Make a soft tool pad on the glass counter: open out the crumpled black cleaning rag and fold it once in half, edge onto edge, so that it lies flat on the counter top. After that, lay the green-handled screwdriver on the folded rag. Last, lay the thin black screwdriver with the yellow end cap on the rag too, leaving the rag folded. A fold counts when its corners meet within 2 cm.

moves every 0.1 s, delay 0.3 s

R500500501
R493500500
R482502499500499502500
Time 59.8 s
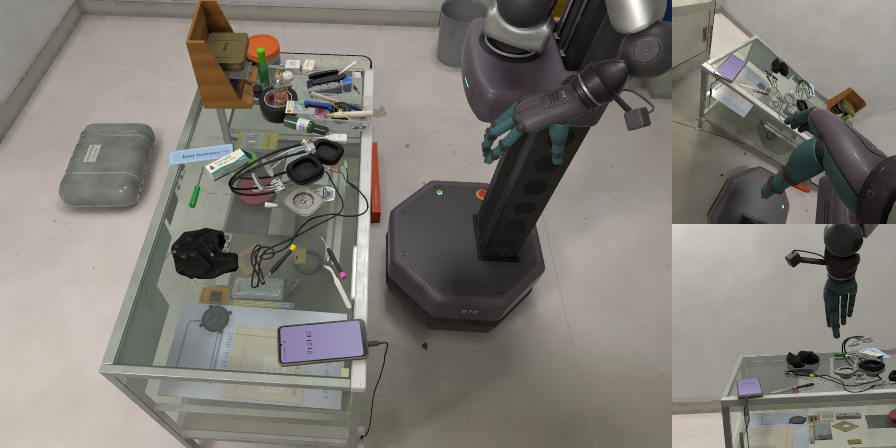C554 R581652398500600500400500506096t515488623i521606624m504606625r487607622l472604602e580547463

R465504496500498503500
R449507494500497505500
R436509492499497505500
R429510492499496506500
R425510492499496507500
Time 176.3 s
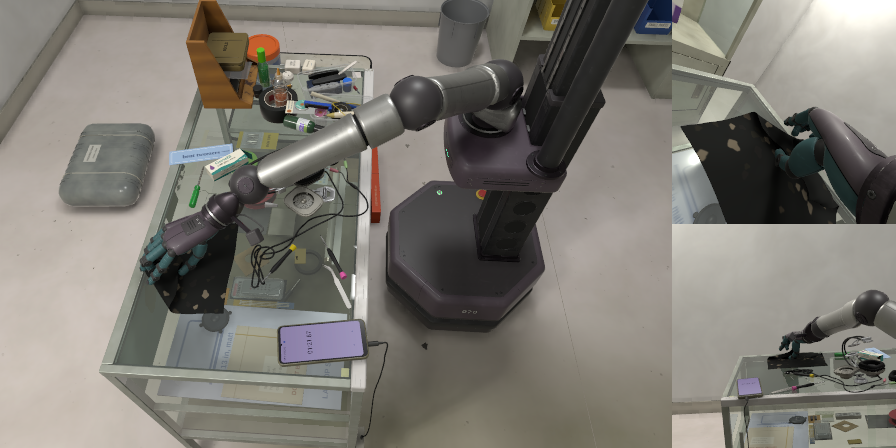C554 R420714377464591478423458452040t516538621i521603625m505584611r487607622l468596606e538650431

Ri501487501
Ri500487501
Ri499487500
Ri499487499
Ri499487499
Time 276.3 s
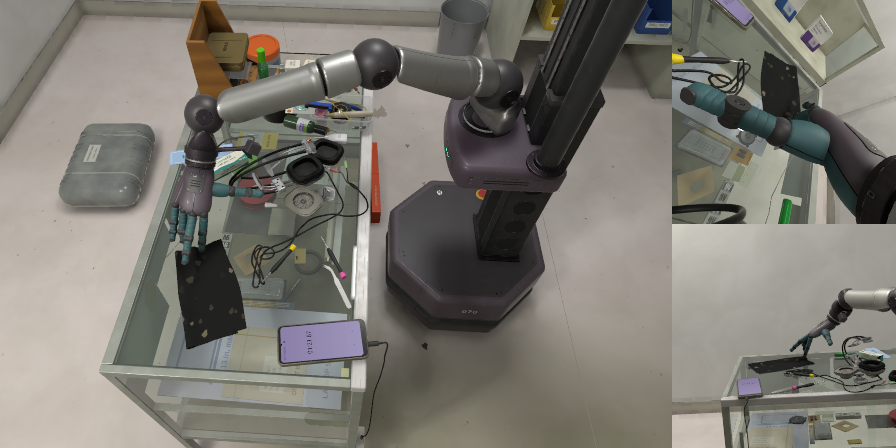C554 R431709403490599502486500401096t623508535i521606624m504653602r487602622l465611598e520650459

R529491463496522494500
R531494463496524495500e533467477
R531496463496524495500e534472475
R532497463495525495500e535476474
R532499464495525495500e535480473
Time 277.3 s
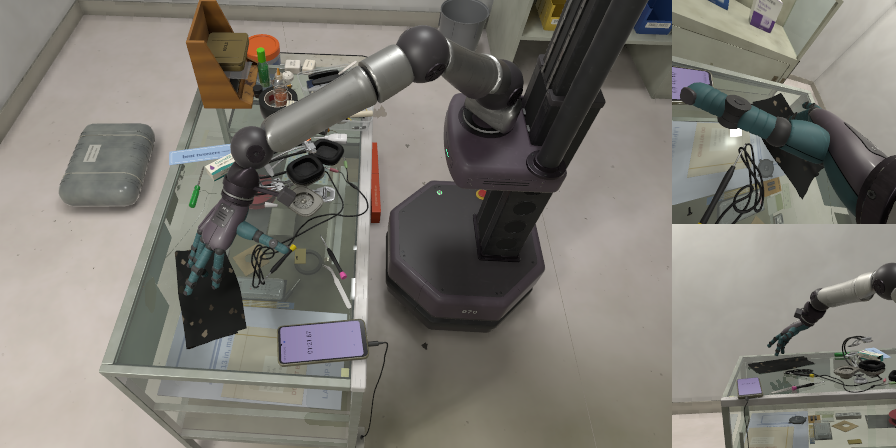C554 R453705374503600493434496425096t623508535i521606624m504653602r487602622l465611598e542631442

R534510468499522502500
R530510472499520502500
R524511478499517502500
R516513485499514501500
R510513491500511501500
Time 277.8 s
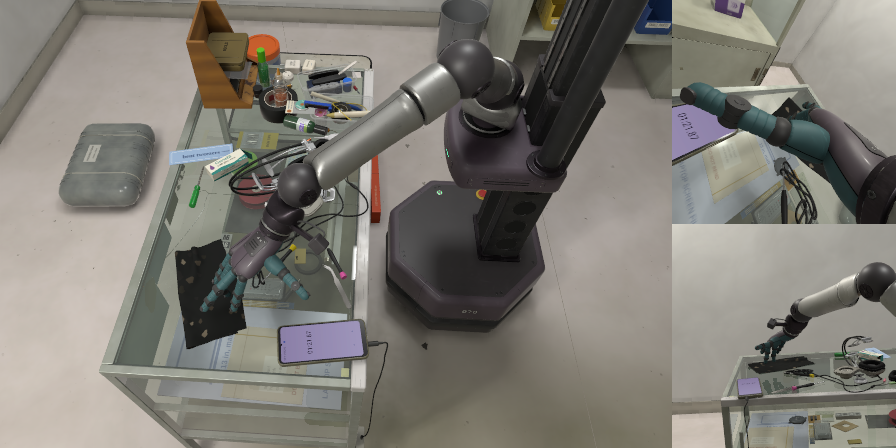C554 R465709361499600491415494448096t623508535i521606624m504653602r487602622l465611598e560631427

R505510495500507500500
R503505498500504500500
hold
hold
hold
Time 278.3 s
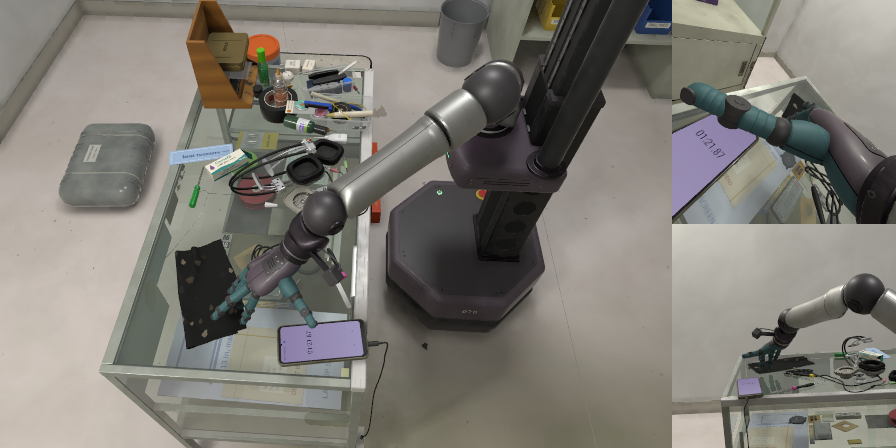C554 R469713357496600491408493461096t623508535i521606624m504653602r487602622l465611598e567636420

hold
R501502501
R501505502
R501508502
R501508502
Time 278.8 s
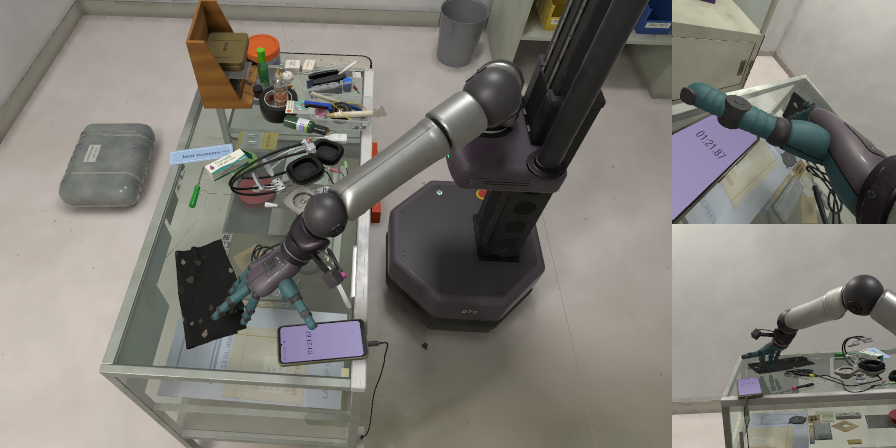C554 R469714357496600491408493461096t623508535i521606624m504653602r487602622l465611598e567636419

hold
R501503501
R500503500
R498502500
R496502499
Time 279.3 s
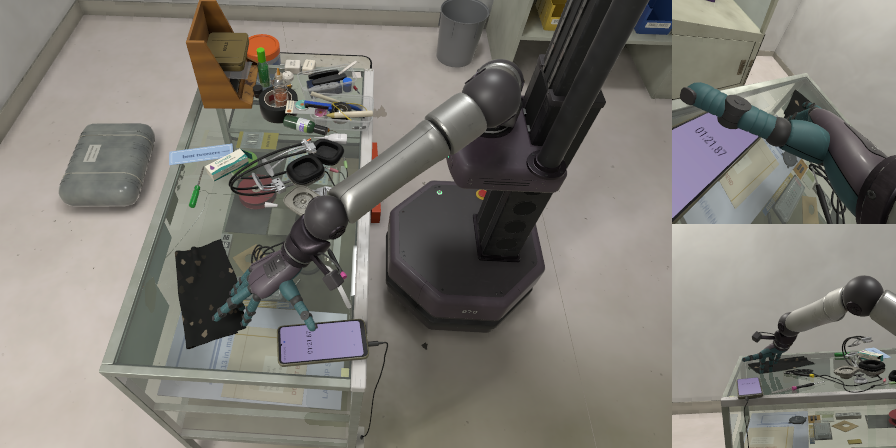C554 R469716357496599491408493461096t623508535i521606624m504653602r488602622l465611598e567637419

R495502499
R495502498
R495502498
hold
hold
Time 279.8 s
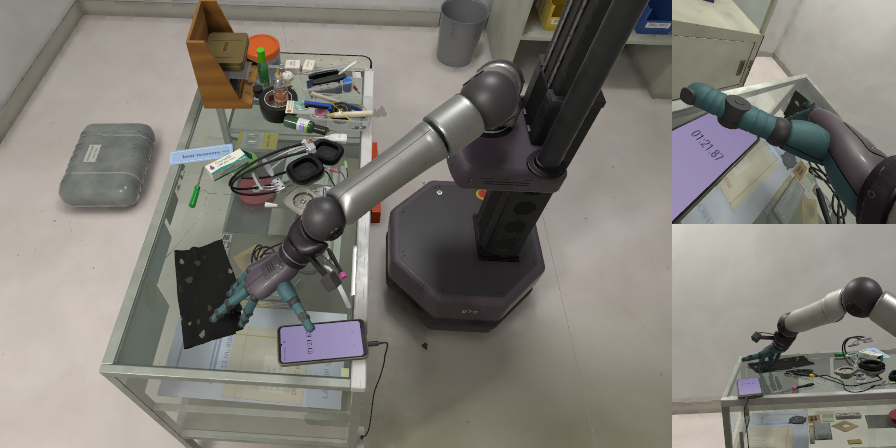C554 R468716357495599491408492461096t623508535i521606624m504653602r488602621l465611598e566638419

hold
hold
hold
R501500501
R501498501
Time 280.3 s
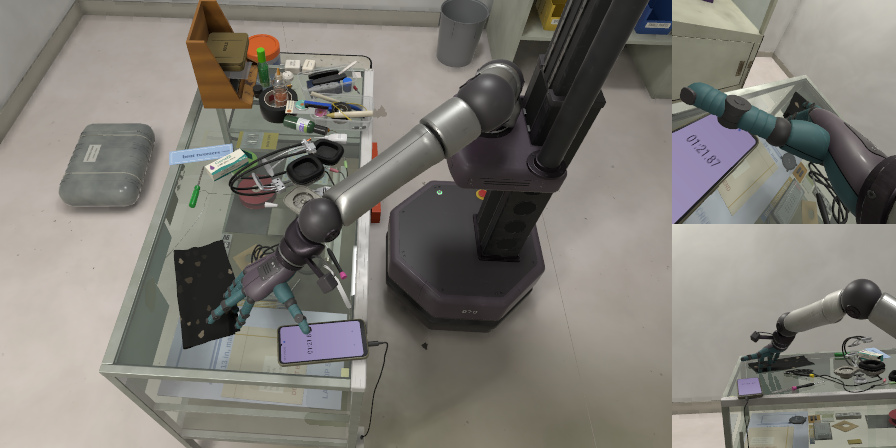C554 R467716356495599491408492461096t623508535i521606624m504653602r488602621l465611598e565639418

R501495501
R501493501
R501491501
R501491501
R500493501
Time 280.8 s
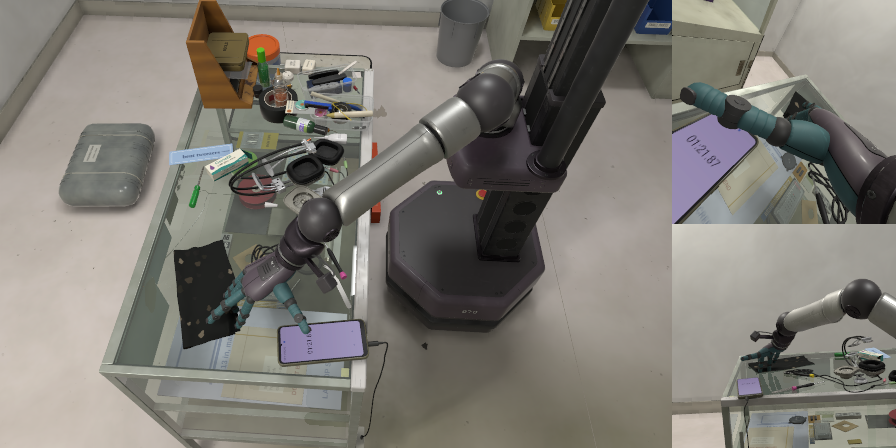C554 R467715356496600491408493461096t623508535i521606624m504653602r487602622l465611598e565639419

hold
hold
hold
hold
R504501502500501500500
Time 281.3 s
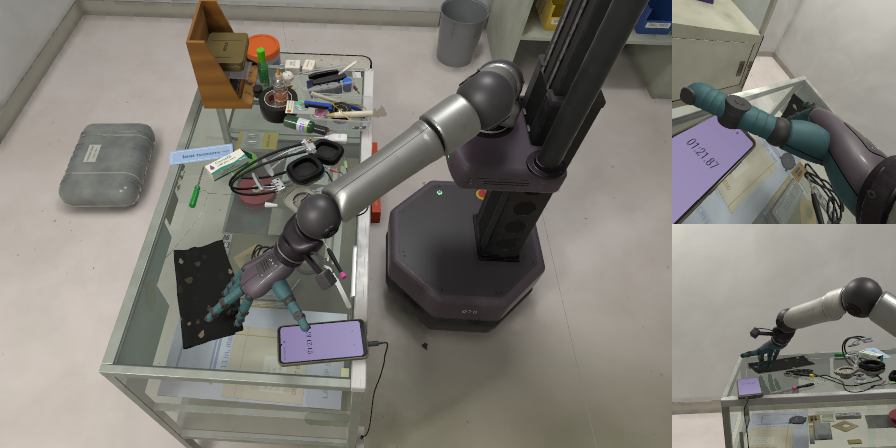C554 R466713356496600491408493461096t623508535i521606624m504653602r487602622l465611598e565638419

R506503502
R507505502500502500500
R505506501
R503507501
R502507501
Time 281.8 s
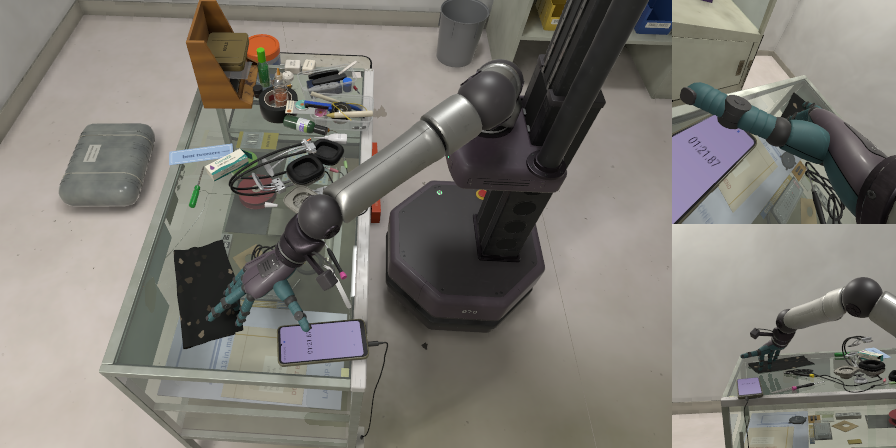C554 R467714356497600491408493462096t623508535i521606624m504653602r487602622l465611598e566638419

hold
hold
R500503500
R498502499
R496502499
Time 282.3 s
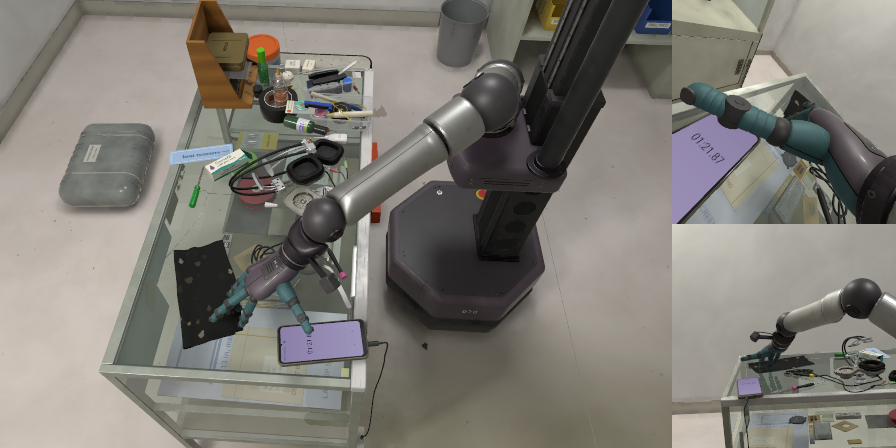C554 R468716356496599491407493463096t623508535i521606624m504653602r487602621l465611598e566639418

R496502499
R496502499
R496502499
hold
hold
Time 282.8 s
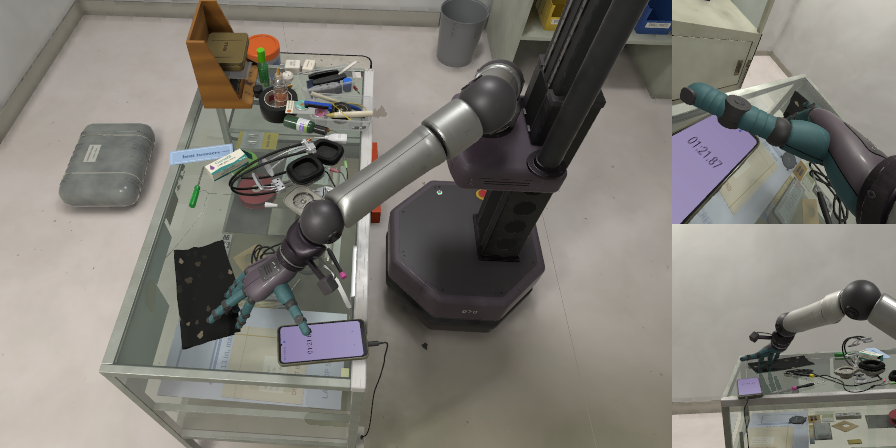C554 R467716356495599491407492463096t623508535i521606624m504653602r488602621l465611598e565640418

R500500501
R500497501
R500494501
R500492501
R501490501500500500500
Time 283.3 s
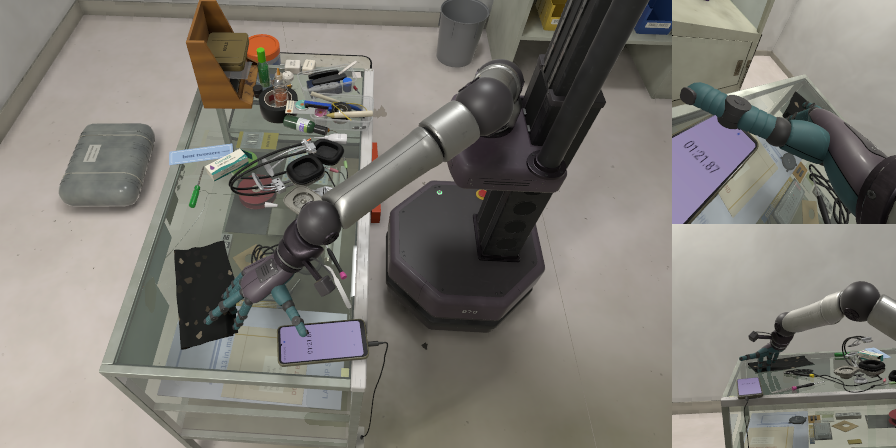C554 R466716355496600491407493463096t623508535i521606624m504653602r488602621l465611598e564641418

R501490501
R501492501
hold
hold
hold
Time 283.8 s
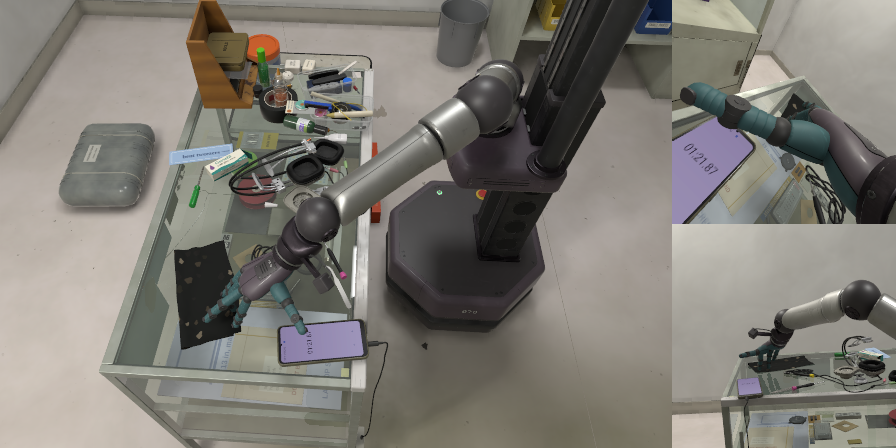C554 R466713355496600491407493463096t623508535i521606624m504653602r487602622l465611598e564640418

hold
R501490501501502500500
R499482503502504499500
R493474509503506498500
R485471518503508498500
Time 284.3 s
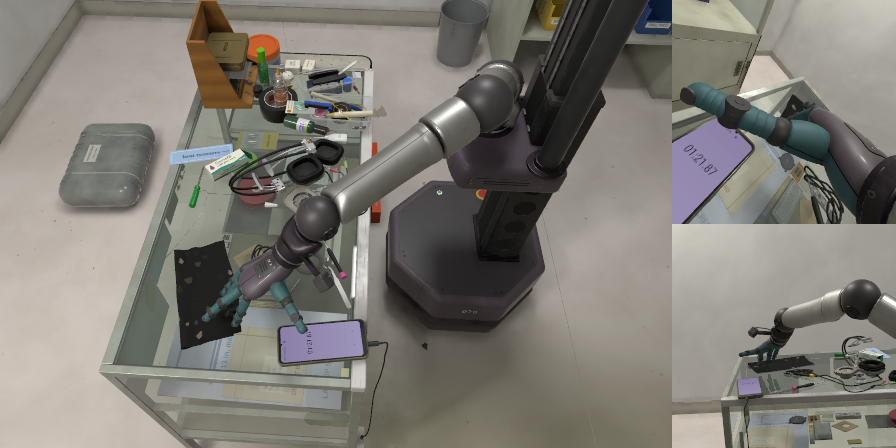C554 R466712355496600492407493463096t623508535i521606624m504653602r487602622l465611598e565639418

R476468528504511498500e488504503
R471468534505512497500
R472471532505511498500
R477476528504509498500
R486485518
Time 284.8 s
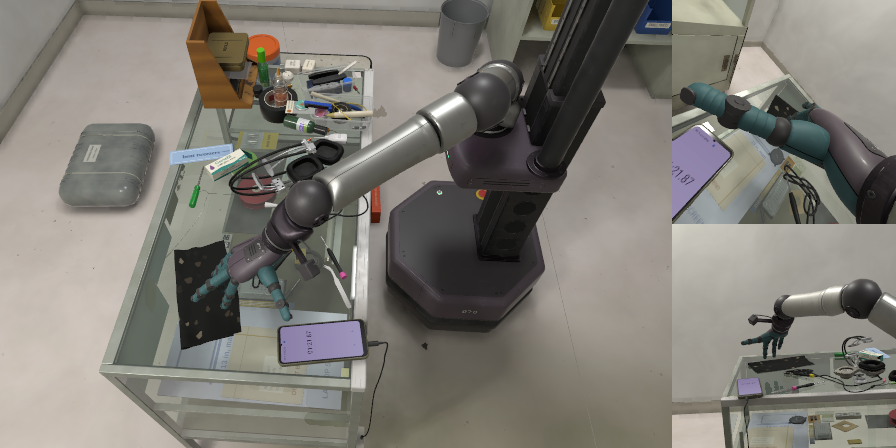C554 R459702362498600496404497474096t623508535i521606624m504653602r487602622l465611598e562640419

R493491511
hold
R500498502500501500500
hold
hold
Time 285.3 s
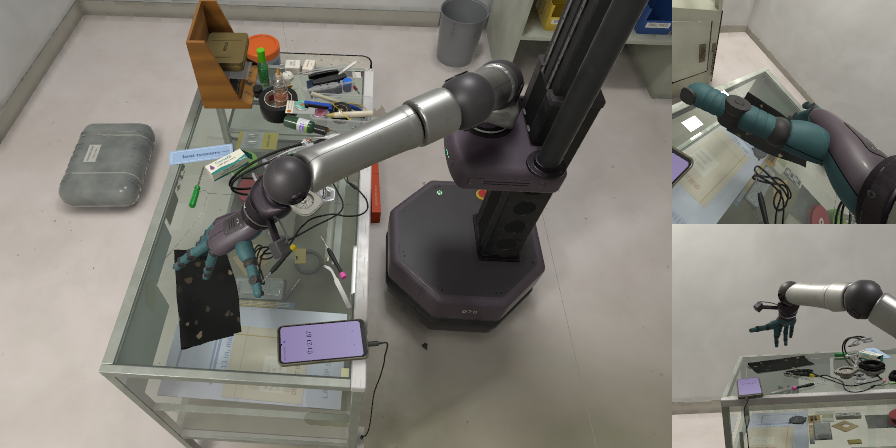C554 R453696369500600500402500481096t623508535i521606624m504653602r487602622l465611598e557641421

hold
R501499501
Rt496494515i499500500m500492507r500499500
Rt480483545i497500500m499456524r500481499l500493504
Rt455478566i495500500m500410509r501451484l504462510
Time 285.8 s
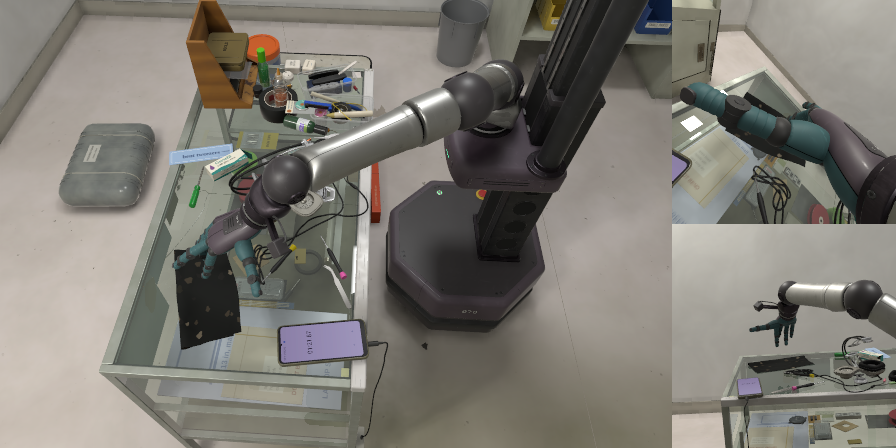C554 R453696369500600500402500482096t623508535i521606624m504653602r487602622l465611598e557641421

Rt427483566m502405471r502443459l511434491
Rt413496545i497500500m503437450r502461447l513439460
Rt437503521l505466457
Rl504494472
Rt489503501m500499496l503502491
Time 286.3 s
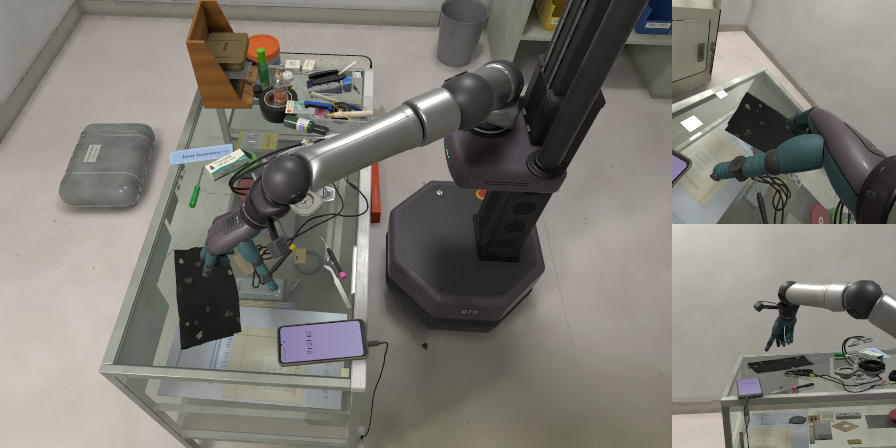C554 R453696370500600500402500482076t537484621i516605624m506545582r489540575l474539579e557641421

R500499502t496506502i500491502l502501495
R494499508t497512501i500484500m500500499
R486500516500501500500t499512501i500485498
R476500526500502500500t500512500i500489491
R468500534500503500500t500507499i501488483
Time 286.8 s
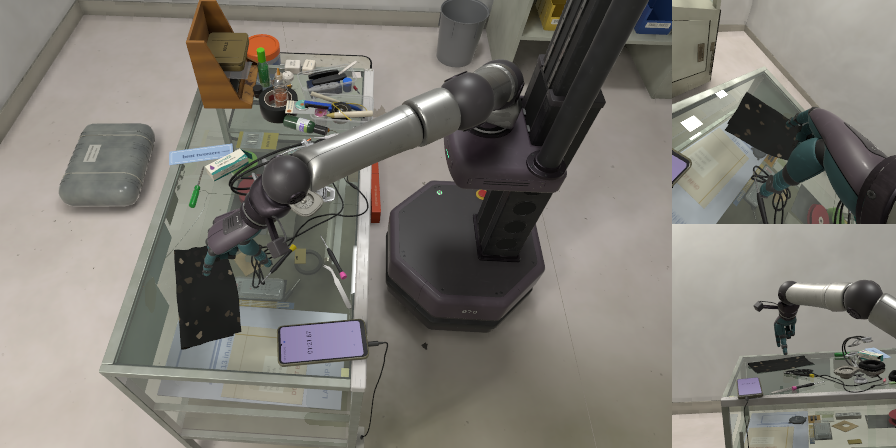C554 R453696370500600500402500482063t516492624i515596626m506543574r490540567l479539560e557641422

R462500540500504500500t500503498i501489486
R460500543500504500500t500506493i501490491
R459500544500504500500t501511485i501490498
R459501545500504500500t500511484i500495500
R459501546500504500500t500509488i500495500
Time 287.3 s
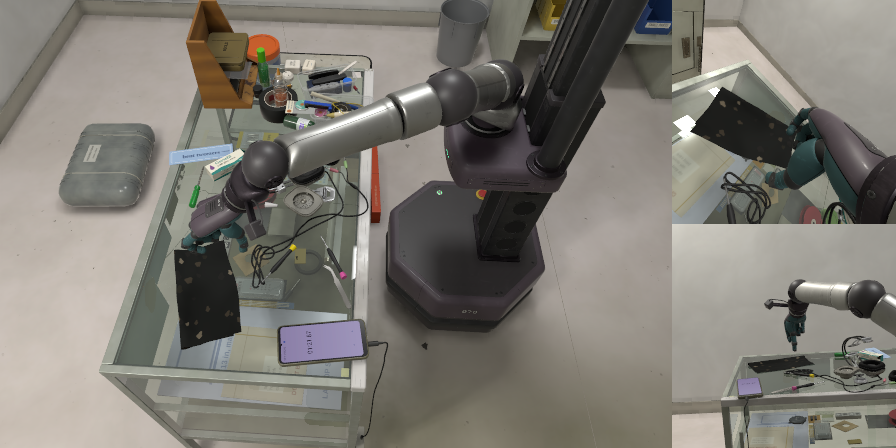C554 R439696384500600500401500486036t516508621i516574608m506543574r490540567l479539560e548642426

R461501547500504501500t500509495i500498500
R466502548500504501500t501508499i500499500
R473503549500505501500t500502499i501495499m500500499r500501499l500500499
R480504549499505500500i500499500m500501500l500499500
R487505549499506500500t500500499i500498499l500499500e495494510
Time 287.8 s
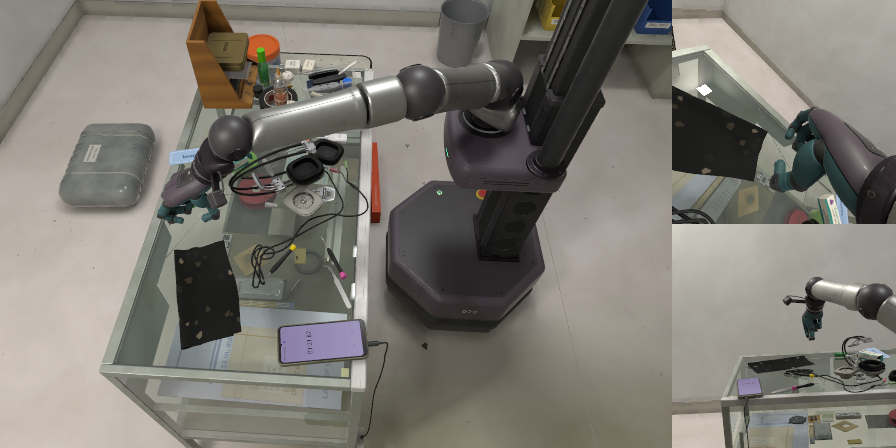C554 R425697400500600501400500491018t516522607i517568608m506543574r490540567l479539560e536646435

R493506549500506500500t501507498i501495498m500500498r500500498l500500499
R497508549500507500500t501504500i500501500m500500501r500500501l500501500
R499509547500506501500t500503500i500499500m500499500r501500500
R500512542500506500500t500499501i499504501m500500501r500500501
R500517530l501500500
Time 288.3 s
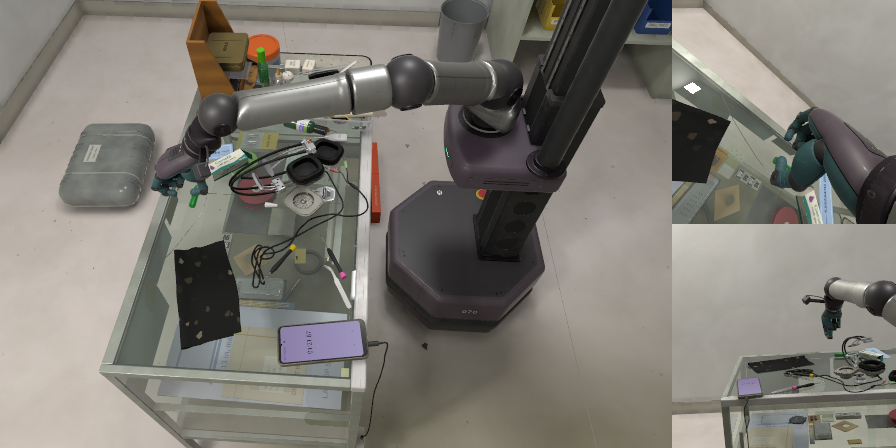C554 R420700418500600500400500499012t517527605i518564606m506544573r490540565l478539559e534644440

R500520518
R501516508
hold
R501503502
hold
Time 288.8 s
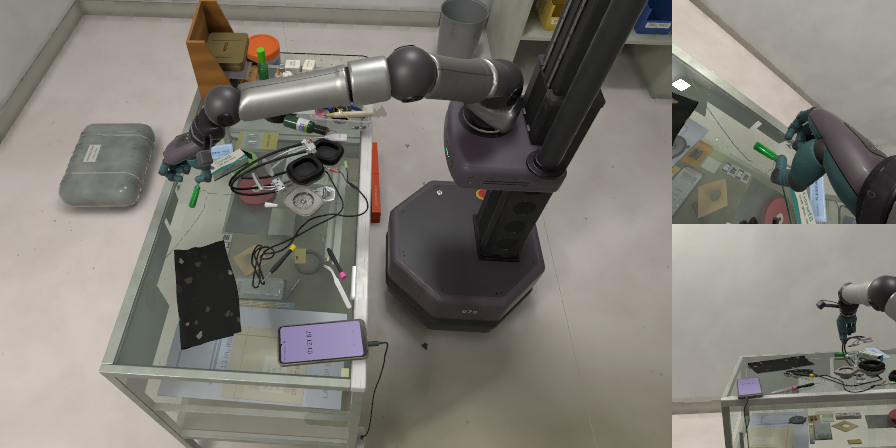C554 R419706429501600500400501504014t517526606i517568607m506544574r490540566l479539559e534642441

hold
hold
hold
R501508501
R500517502
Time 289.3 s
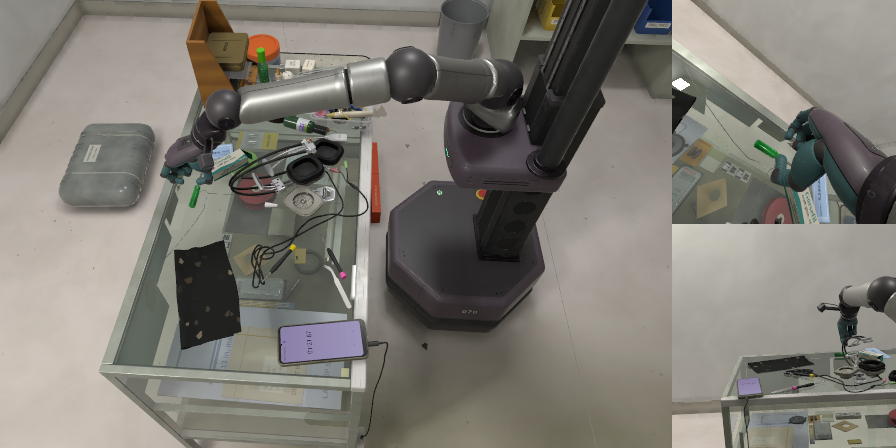C554 R419707430500600500400500504015t517526606i517568607m506544574r490540566l479539559e534642441

R500527502
R500529502
R501526501
R501520501
R501513501
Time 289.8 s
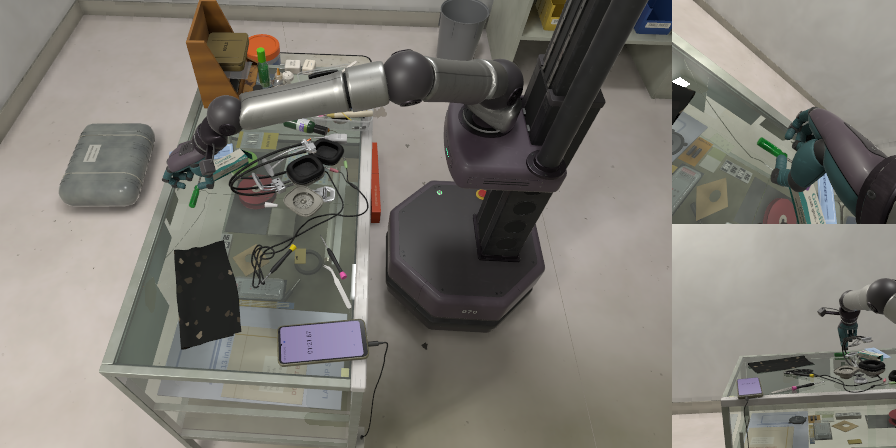C554 R419714430501600500400501504015t517526606i517568607m506544574r490540566l479539559e533644440

hold
R501502501
Ri500501501
hold
hold
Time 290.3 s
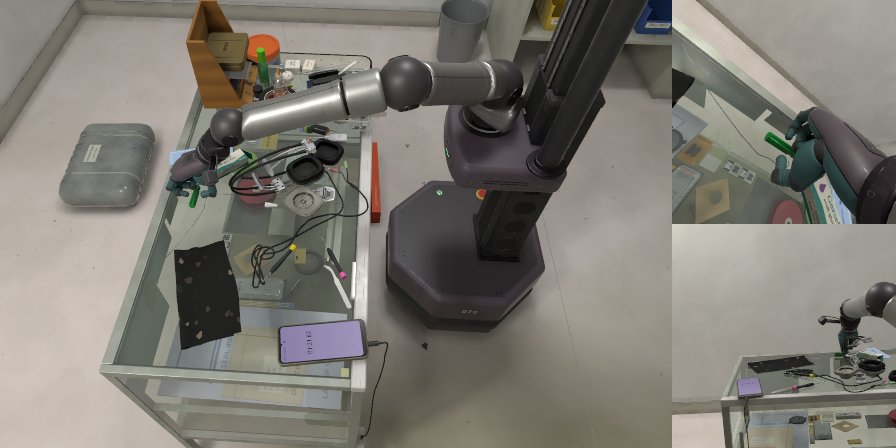C554 R419719430500600500400500504014t517526606i517567607m506544574r490540566l479539559e532646440

Rt500505500i500496501
hold
R501501501500500500500i500496501
Ri500496501
R502501501t500501500i500496501
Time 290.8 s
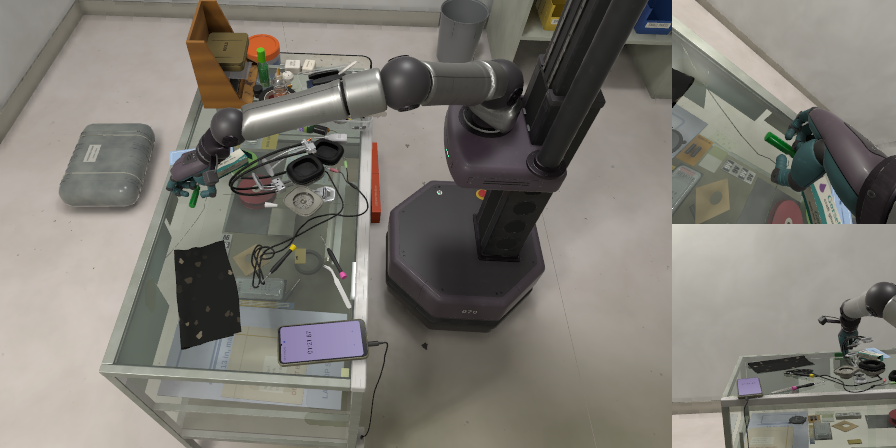C554 R419719430500600500400500504010t517529606i518565607m506544574r490540566l479539559e533646440

Rt500498500i500496500
Ri500500501
Rt501501499i500499499r500500499
Rt501504499i501497499m500500497r500500497l500500497
hold
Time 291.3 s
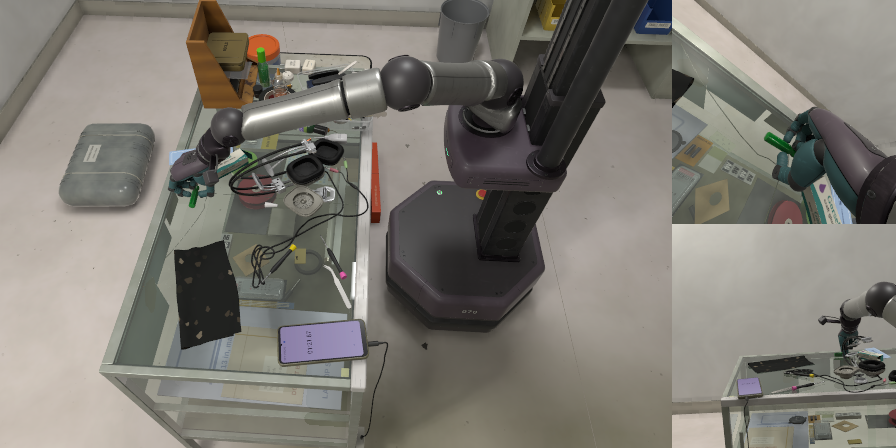C554 R419719430500600500400500504008t517529606i518561607m506543574r490540566l479539559e533646440

Rt500503499m500500497r500500497
Rt500503499m500500497r500500497l501501498
Ri500497499m500500497l501501498
Rm500500497r500500497l500501498
Rm500500497l500500498
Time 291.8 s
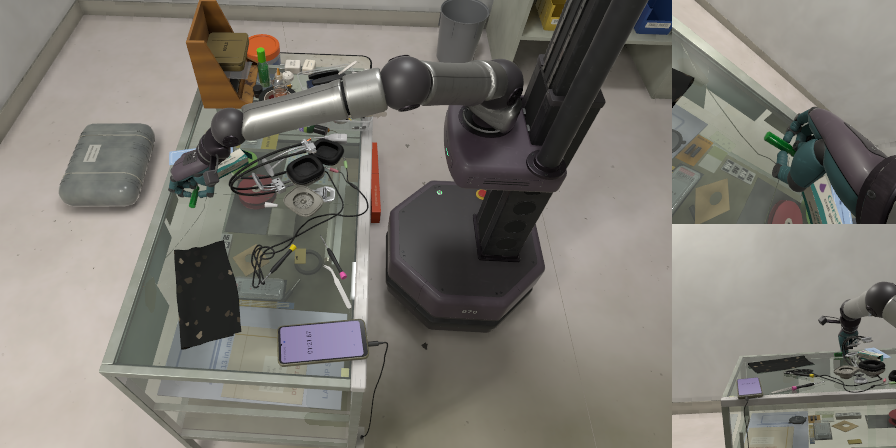C554 R419719430500600500400500504005t518532606i519560607m506544570r490540562l479540556e533646440

hold
Rm500501498r500501498l500501498
hold
hold
Rm500500499r500502499
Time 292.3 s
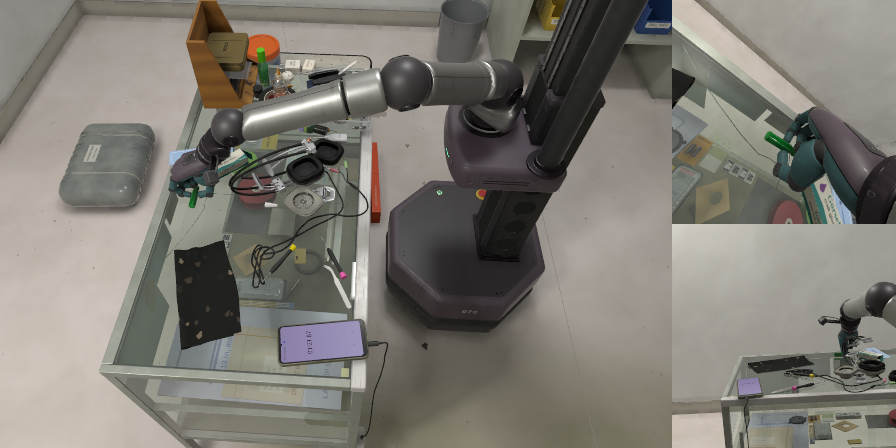C554 R419719430500600500400500504004t518533606i518560607m506544566r490540559l478541553e533646440

R501499501
R501495501
R501490501
R501486501
R501480499
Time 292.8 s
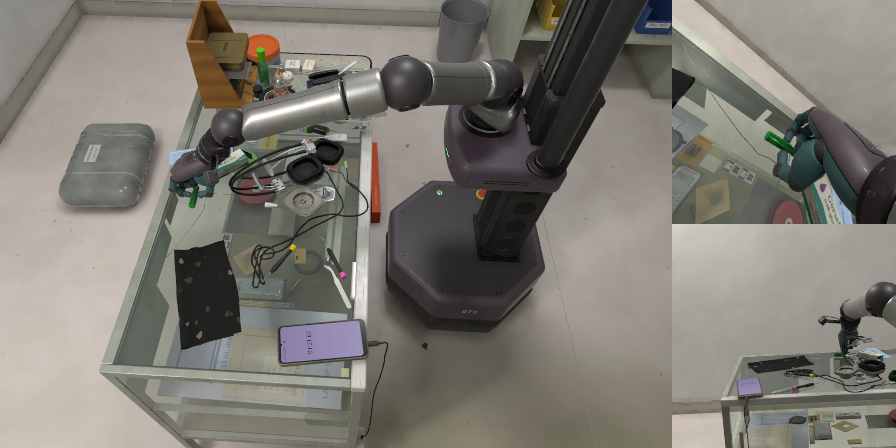C554 R419719430500600500400500504004t518533606i518560607m506544565r490542557l478542552e533646440

R502474498
R503469492e505495498
R505468484500498500500e506496496
R508473471500496500500
R511480458500494500500
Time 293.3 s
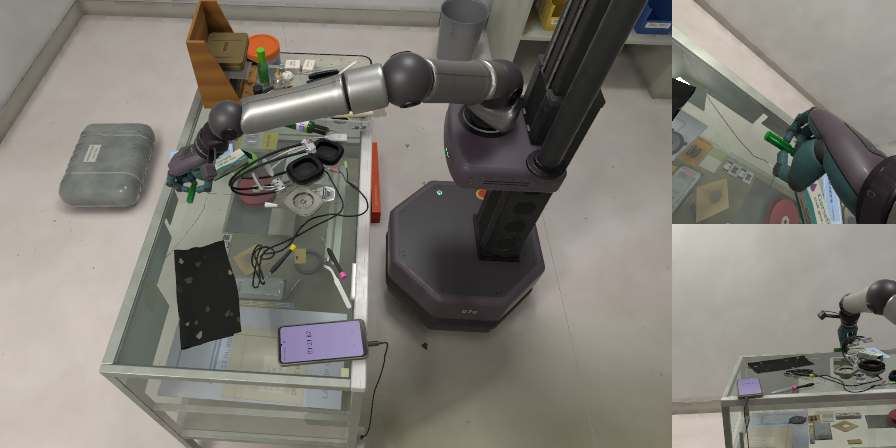C554 R419712429500600500400500504004t518533606i518560607m506544565r490543557l478542552e534643440

R515486447500493500500
R517490442500492500500
R519493440500491500500
R520495441500491501500
R521498442499491501500
